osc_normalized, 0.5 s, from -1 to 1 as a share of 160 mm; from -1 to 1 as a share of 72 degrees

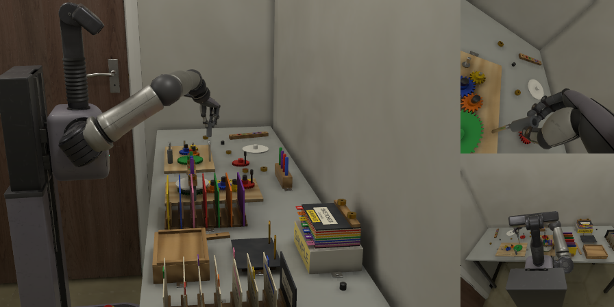R 470 230 153, 0 -1 -100, 73 68 0, 12, tips 12 26 104, 20 51 105, 5 50 106, -8 36 47. Base. Camera 274 -1693 655, 13 94 -30, 99 -14 -1

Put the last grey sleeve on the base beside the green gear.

[0.000, 0.003, -0.010, 0.006, 0.002, 0.004, 1.00, 0.009, 0.001, 0.005, -0.007, -0.003, 0.003, 0.000, 0.000, 0.000, 0.000, 0.000, 0.000, 0.000, 0.000, 0.000]
